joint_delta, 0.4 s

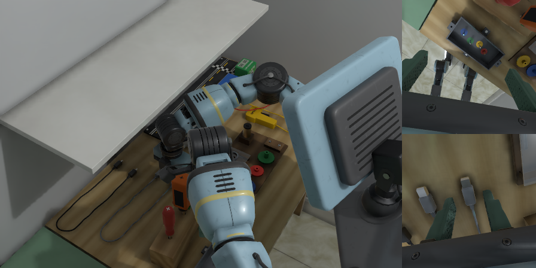R joints -39 145 55 73 112 -71 151, 630 -298 31, 0 0 -100, -86 51 0, 40. L joints 152 7 -90 77 -64 100 -108, 499 -11 277, 0 0 -100, 0 -100 0, 110. Torso joints 289. Base. Camera 446 574 1083, 8 -71 -70, -99 -11 0

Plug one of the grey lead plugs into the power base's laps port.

R485503495498496518510500
